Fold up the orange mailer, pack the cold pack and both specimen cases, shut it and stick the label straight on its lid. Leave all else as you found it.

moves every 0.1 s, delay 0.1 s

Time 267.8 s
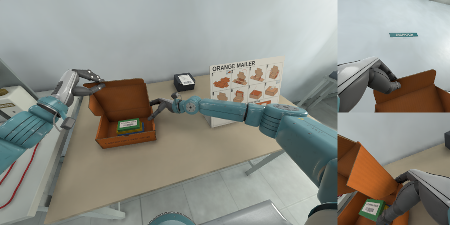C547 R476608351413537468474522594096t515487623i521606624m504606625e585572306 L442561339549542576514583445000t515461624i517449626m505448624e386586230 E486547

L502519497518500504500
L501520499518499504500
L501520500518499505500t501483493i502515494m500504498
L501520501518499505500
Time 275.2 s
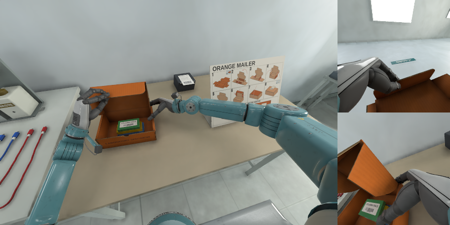C547 R476608351413537468474522594096t515487623i521606624m504606625e585571306 L442572337546502589501600497000t514463625i521449626m504447624e418610226 E486547

Lt500501499i499497500m500498500
L500502502t500502499i499497500m500497500
Lt500505500i500491500m500494500
Lt501510500i500485498m500488500
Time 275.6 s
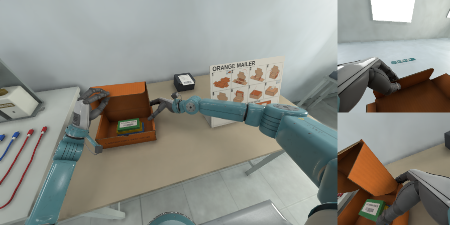C547 R476608351413537468474522594096t515487623i521606624m504606625e585571306 L442573337546503589501600497008t514465624i520443626m504442624e418610226 E486547

Lt501514500i501480497m500483500
Lt501517500i501477496m501480499
Lt500511500i502482497m501480499
Li501489498m501489500
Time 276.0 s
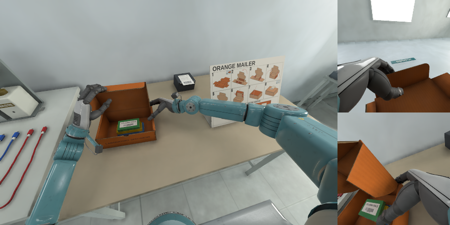C547 R476608351413537468474522594096t515487623i521606624m504606625e585571306 L442573337545503589501600496050t515482624i521416623m504419624e418610226 E486547

L498499499499500500500i501496500m500502501
L489496492493502499500i500501501m500508501
L481492485487505497500i500505502
L480489484483505496500i500509502m500504500
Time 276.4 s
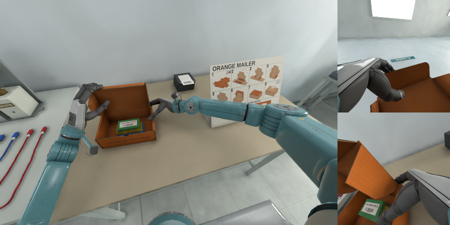C547 R476608351413537468474522594096t515487623i521606624m504606625e585571306 L438572334549511587503599486052t515484624i522414623m504421625e409607222 E486547

L484488487482504496500i500508502m500503500
L491487492482502496500
L496485496482501496500i499503501m500501500
L499485498482500496500
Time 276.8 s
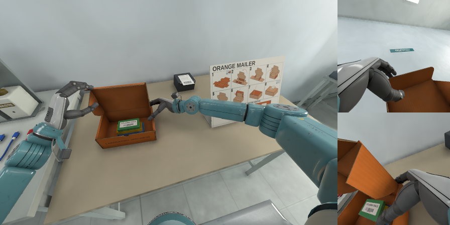C547 R476608351413537468474522594096t515487623i521606624m504606625e585571306 L434567330553530579508591460046t515484624i521422625m504423625e388592217 E486547

L499486498482500497500i500501500
L500486499482501497500
L500485501482501496500
L502486505482501495500
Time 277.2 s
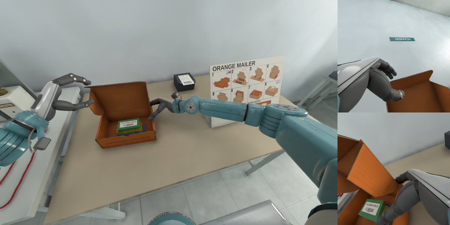C547 R476608351413537468474522594096t515487623i521606624m504606625e585572306 L434561330556547568512577437046t515484624i521423625m504423625e374569220 E486547

L505486510483502494500
L507486512483502493500
L507486512483502493500
L508486511483503494500
